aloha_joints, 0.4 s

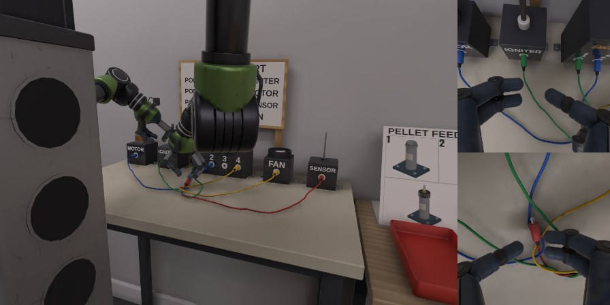R joints -31 1 95 34 -72 109, 443 56 36, 15 2 -99, 9 -100 -1, 24, tips 0 -21 129, 12 20 131, -12 20 131. L joints 10 -7 114 46 -86 73, 520 200 126, 52 -3 -86, -3 -100 2, 26, tips 0 22 130, 12 -21 131, -12 -21 130. Torso joints 691. Base. Camera -303 -366 312, 91 34 -22, 35 -93 2
[0.169, -0.127, 1.986, 0.804, -1.501, 1.271, 0.21, 0.000, 0.022, 0.130, 0.012, -0.021, 0.131, -0.012, -0.021, 0.130, -0.541, 0.022, 1.654, 0.594, -1.261, 1.906, 0.19, 0.000, -0.021, 0.129, 0.012, 0.020, 0.131, -0.012, 0.020, 0.131, 0.691, 0.000, 0.000, 0.000]

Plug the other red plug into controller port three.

[0.169, -0.127, 1.986, 0.804, -1.501, 1.271, 0.21, 0.000, 0.022, 0.130, 0.012, -0.021, 0.131, -0.012, -0.021, 0.130, -0.570, -0.035, 1.676, 0.564, -1.109, 1.871, 0.19, 0.000, -0.022, 0.130, 0.012, 0.021, 0.131, -0.012, 0.021, 0.131, 0.691, 0.000, 0.000, 0.000]
